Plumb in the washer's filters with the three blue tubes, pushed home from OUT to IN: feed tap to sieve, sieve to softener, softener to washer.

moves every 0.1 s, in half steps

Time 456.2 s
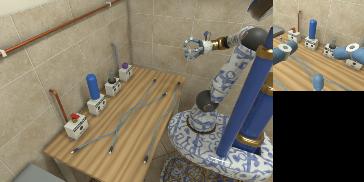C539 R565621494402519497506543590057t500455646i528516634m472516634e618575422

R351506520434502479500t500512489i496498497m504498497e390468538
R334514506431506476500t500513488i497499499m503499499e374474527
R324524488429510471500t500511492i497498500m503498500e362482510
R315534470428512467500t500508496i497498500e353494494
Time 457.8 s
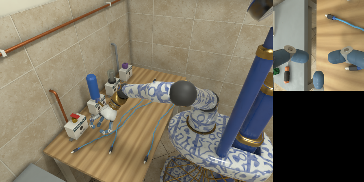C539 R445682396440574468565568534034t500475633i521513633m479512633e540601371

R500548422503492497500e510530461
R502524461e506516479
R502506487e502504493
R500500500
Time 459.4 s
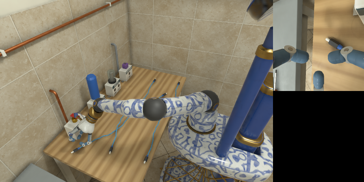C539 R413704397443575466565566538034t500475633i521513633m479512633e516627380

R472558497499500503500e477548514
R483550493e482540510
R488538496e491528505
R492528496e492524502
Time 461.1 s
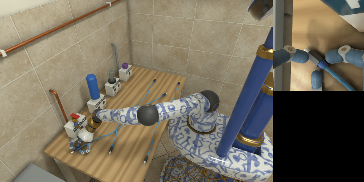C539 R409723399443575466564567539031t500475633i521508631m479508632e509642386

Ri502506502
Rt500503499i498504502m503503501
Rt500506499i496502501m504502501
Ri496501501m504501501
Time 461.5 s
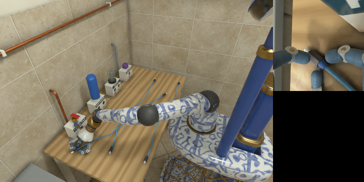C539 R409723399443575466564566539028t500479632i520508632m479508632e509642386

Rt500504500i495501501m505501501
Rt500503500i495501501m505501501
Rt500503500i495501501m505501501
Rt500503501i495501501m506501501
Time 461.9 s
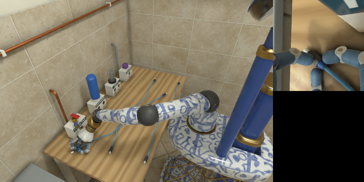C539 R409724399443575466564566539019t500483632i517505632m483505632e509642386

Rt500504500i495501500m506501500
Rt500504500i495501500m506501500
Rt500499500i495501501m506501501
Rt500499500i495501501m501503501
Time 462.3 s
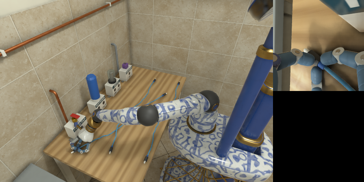C539 R409724399443574466564567539014t500484633i514504633m486504633e509642386

Rt500501499i497502499m503502499
Rt500504498i495501497m505501497
Ri495501496m506501497
R497508497t500504498
R497496499e503504495
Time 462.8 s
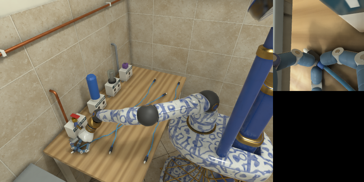C539 R408724399443575466564567539013t500485632i514504632m486504632e509642386

R499480498498502501500i494500497m506500497
R507456496497508503500t500501500i493499496
R518440490496516508500m506498496
R530434484496524512500e545440443
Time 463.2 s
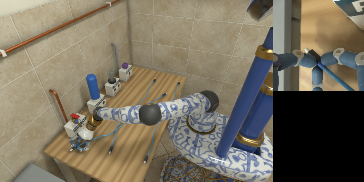C539 R410715397439572468564569533012t500487631i513505632m487506632e512636381

R540436481494530515500e558440433
R546442485494532515500e563446435
R549450495494534515500i495499497
R549464513496534514500
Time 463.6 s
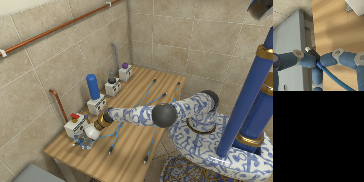C539 R420702395425563481562577515011t500487631i512505632m487506632e526624367

R549474532498536513500
R544486544501536508500e544496460
R540494552501538504500t500501500i495499498m506497497e534502470
R536500558501538502500e523502480
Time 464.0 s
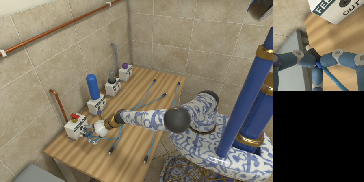C539 R430699405418558503558582498010t500487631i512505631m488505631e535621359

R532506565500538500500e511506488
R521518569500538500500e499520490
R507528567500536500500i495498497e487542492
R481536546500530500500e479554494
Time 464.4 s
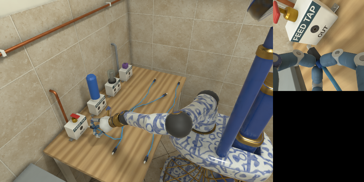C539 R435702420422558525555582482010t500487632i511505632m488504632e535626357

R459540522502524499500e472556503
R456534506e471544509
R461526502500504500500t500502499e475532513
R471518501
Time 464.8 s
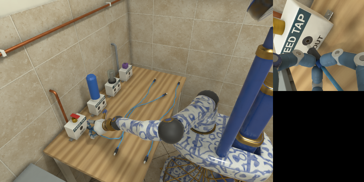C539 R426709424426557534552582476010t500487632i512505632m488504632e529636359

R479512501
R489504499
hold
Rt500501500
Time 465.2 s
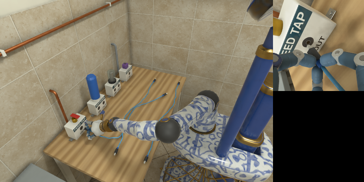C539 R423711424426557534552582476009t500487631i512505632m488505632e527637360

Rm506498496
R498500501
R494502506499498496500
R487502513498498492500
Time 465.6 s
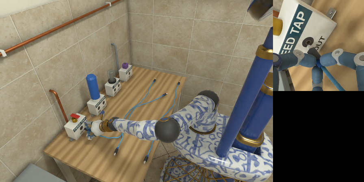C539 R422711424426558534553581476009t500487631i512505632m488505632e526636361

R489500512
R497500503497498499500
hold
R501498502500500500500
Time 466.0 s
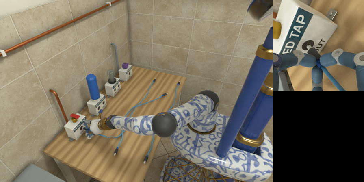C539 R421712425427560532555580475009t500487631i512505632m488505632e524633365

hold
R497502499
R494504496
R492506496
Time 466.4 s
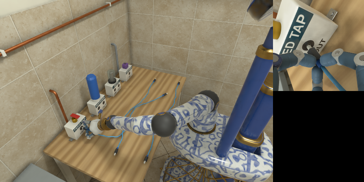C539 R420712425427560532555580476009t500487631i512505632m488505632e524634365

R491506499
R492502502i495498497
R495498504
R495496504
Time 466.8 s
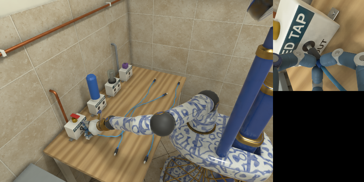C539 R419713425427560532555580475009t500487631i512505632m488505632e523634366

R493498504
Ri496499498
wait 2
Rt500504498i491495494m510494492
R497502503t500508495i485492488m516491486
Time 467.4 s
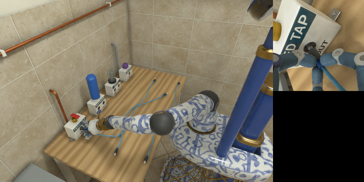C539 R418713426427560532555580475009t500488631i512505632m488505632e522634367

R492502507t500510493i482490485m518490483
R486502509
R481502513m518489483
R479500513t500509496i482490486m518489483
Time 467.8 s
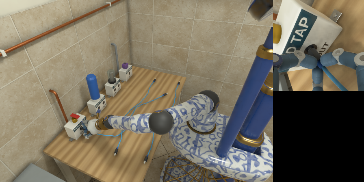C539 R417713427427560532555580476009t500489629i512505632m489505632e521634368

R475500514t500510494i481491485m518491485
R476500516
R474500517
Rt500504498
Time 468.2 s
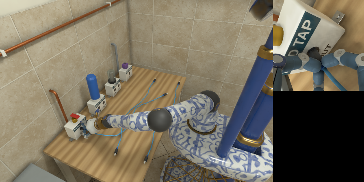C539 R415713427427561532556579476006t500496625i512508631m488508631e520633371

R484502509i482489487
R493502504
R500502500
R506502498
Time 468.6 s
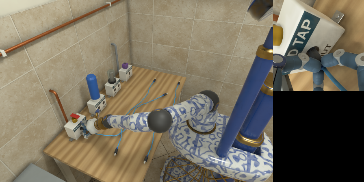C539 R416713427427560532555580475005t500495626i512506631m488506632e520633369

hold
R503500501i482492485
Rt500505497
hold
Rt500504498i486494489m514494489
Rt500501500i495498497m505498497
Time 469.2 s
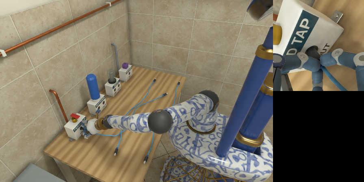C539 R416713427427560532555580475005t500494627i512505632m488505632e521634369

Rt500499500i501500500m499500500
Rt500498500i501501500m499501500
R500500500t500497500i502501500m498501500
Rt500497500i503502500m498502500
Rt500493502i505504500m495504500
Rt500487504i509506500m492506500
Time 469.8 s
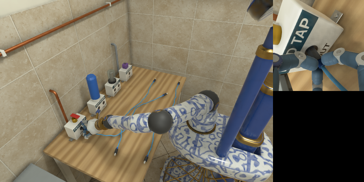C539 R416713427427560532555580475012t500490627i515506632m485507632e521634369

Rt500487504i507506500
Rt500490503m495504500
Rt500495502
hold
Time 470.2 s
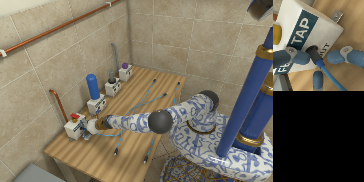C539 R416713427427560532555580475032t500476631i521512632m479512632e521634369

R502498499t500499501
R513492494
R525484487
R537470484500504500500
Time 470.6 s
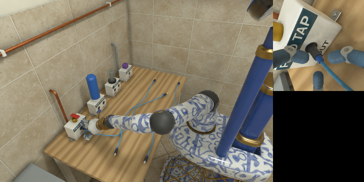C539 R419711425427560532555580475034t500475632i521512632m478512632e523632366

R545456483500510500500
R557450494500516500500
R570450509500524500500
R580464531500530500500
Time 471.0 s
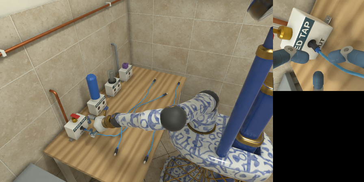C539 R432701424431560540551580469034t500475632i522512632m478512632e533620362

R583480548499532498500
R582490557499536498500
R583494561500538500500
R581496562502538499500
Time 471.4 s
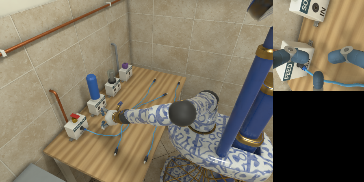C539 R451698436443560556542580457034t500475632i522512632m478512632e539614360

R577498561501538497500
R572500560499540498500e497472524
R572500559500540500500e492472528
R572500559502540499500e488472533
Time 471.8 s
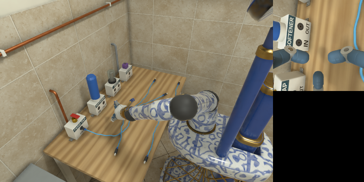C539 R468697449462560570528580447034t500475632i522512632m478512632e539609364

R567500558499538498500e486476534
R567500558499538498500e483480533
R567500556500538500500e481478540
R566500554497538499500e481474551
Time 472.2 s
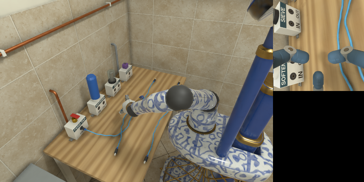C539 R483697462483560578512580441034t500475632i522512632m478512632e536604371

R567500556496538499500e480474553
R567500556496538499500e480472561
R565498557493538498500e481470569
R566498558491536499500e485474568
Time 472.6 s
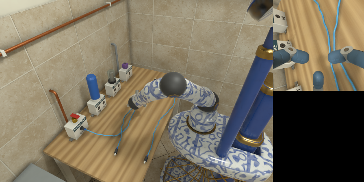C539 R499697474506563577495577437034t500475632i522512632m478512632e532598385

R567498558492536501500e488474571
R570498559492536502500e492474578
R572498560492536502500
R576500564492536502500e496480579
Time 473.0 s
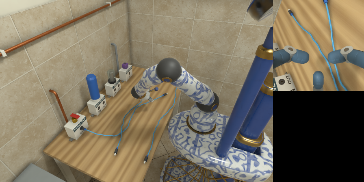C539 R515697487525568569476573436034t500475632i522512632m478512632e530593401

R576502564490534503500e501482586
R579504567490534503500e502488583
R581508568493534504500e506492589
R576516565493530504500e503498585
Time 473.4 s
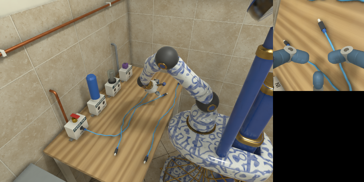C539 R533699501540573555457568441034t500475632i522512632m478512632e530590420

R570524559495526504500e503504581
R555536545497520503500
R539546536497514503500e485526557
R525546524499508503500e483526545
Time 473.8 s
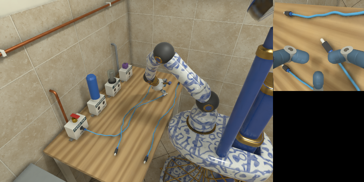C539 R546707511546576546446565446034t500475632i522512632m478512632e529593436

R514544512e482528527
R508536506
R506524504
R503512503
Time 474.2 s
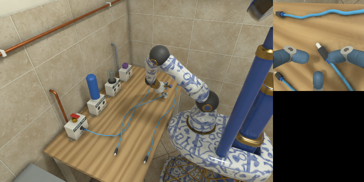C539 R548715513546576545445565447034t500475632i522512632m478512632e525599440

hold
hold
hold
hold
R500514506500494500500
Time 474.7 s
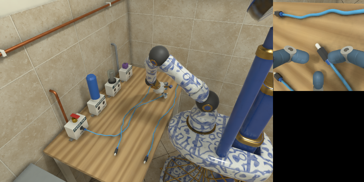C539 R548716514546576546446564446034t500475632i522512632m478512632e525599440

R501526510500488500500
R502532506500488500500
R501532502500490500500
R501528502500494500500
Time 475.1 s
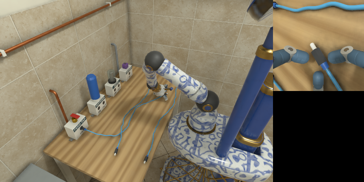C539 R548722515542576549450565442033t500475632i521511632m478512632e520606440

R500520500
R501514502i500503501
Ri501505502m501503501
Ri501505503
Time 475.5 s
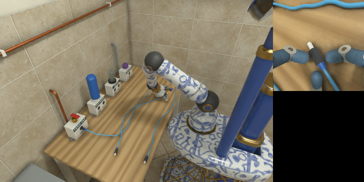C539 R548723515541577548450564441031t500475632i521508630m478509631e519606441

Ri501506504m500505502
Rt500503500i499505503m503503501
Rt500505500i496503502m505501501
Rt500505500i495502501
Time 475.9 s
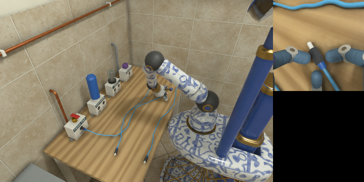C539 R548723515541577548450563441028t500479632i521507632m479508632e520606441

Rt500504500i495502501
Rt500504500i495502501m505500500
Ri495502501m505501500
Rt500503500i495502501m505501500
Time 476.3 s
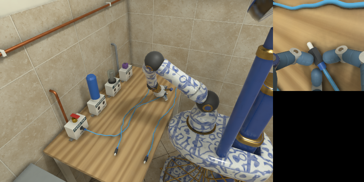C539 R548723515541577548450564441020t500483632i518505632m483506632e519606441

Rt500499500i495502501m505501501
Ri495502501m505500501
Ri495502501m505500501
Ri494502501m505500501
Rt500501500i498504500m502502499
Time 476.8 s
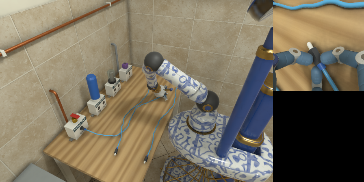C539 R548724515541577549450564441016t500482632i515503632m487504633e519607441

Rt500503499i495503498m504501497
Rt500504498i494502497m506500496
R501506502i495502498m505500497
R501492502m505500498
R501474502502498499500i494501498m506500498
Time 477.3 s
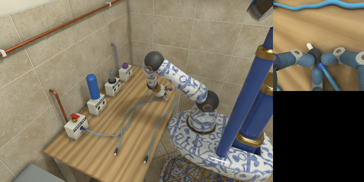C539 R548722515542577549450564441013t500485631i514505632m487505632e519606441

R502450499504492499500i494499497m506499497
R501434497505484496500
R499430498506474494500
R496432499508466493500
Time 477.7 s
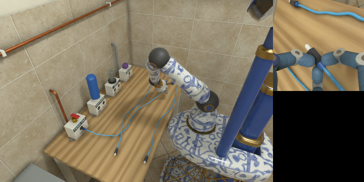C539 R548708515535574558462568437013t500485631i514506632m488505632e524598432

R480444498511464494500i494497496
R461460498513466496500
R449474498513466494500
R446484497511464494500t500500501
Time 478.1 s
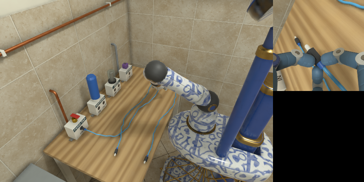C539 R539700515520567571482574435013t500485631i514505632m488505632e519603412

R449490498510464499500
R449494498510464499500
R447496498510462499500
R449498500511462501500m505499497
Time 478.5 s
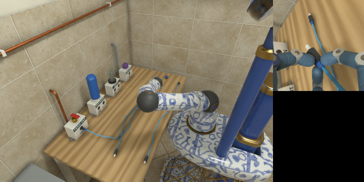C539 R527698515500562579501579438013t500485631i513505632m488505632e509628393

R451500499509462501500
R449502500509462501500
R452502501505462503500
R452504501503462501500
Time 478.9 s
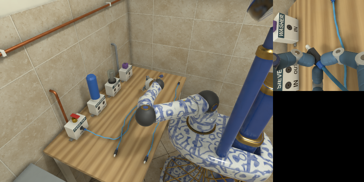C539 R515698515476558578517582445013t500485632i513505632m488505632e507647389

R454504502503462501500
R453504503501462502500e488534533
R451504504498464501500e489524537
R449504504498462501500
